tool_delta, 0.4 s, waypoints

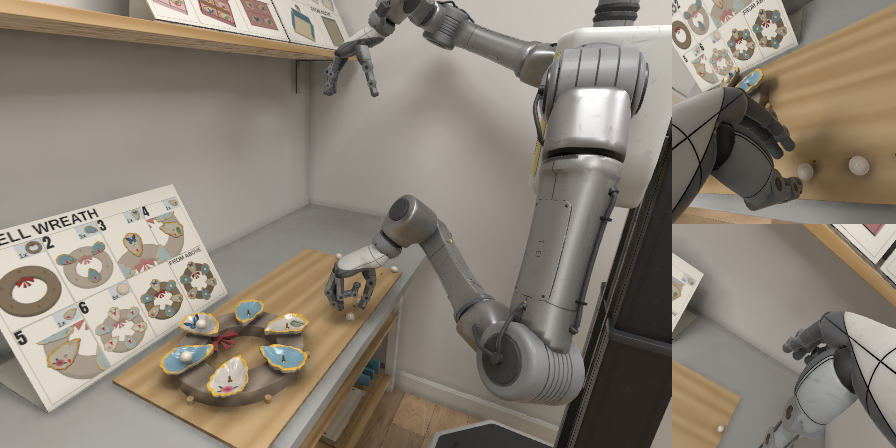R 36 25 1002, 0 100 0, -87 0 49, 104, tips 9 -10 133, 25 112 135, 7 113 135, -11 113 131. L 47 459 740, 0 100 -1, 100 0 1, 30, tips 15 -28 134, 25 -74 135, 7 -74 135, -11 -43 71. Base. Camera 1336, 1 35 94, 100 -3 0

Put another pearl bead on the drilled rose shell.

R500500500 L505500532500500500501t500500500i500500500m500500500r500500500 B500500500
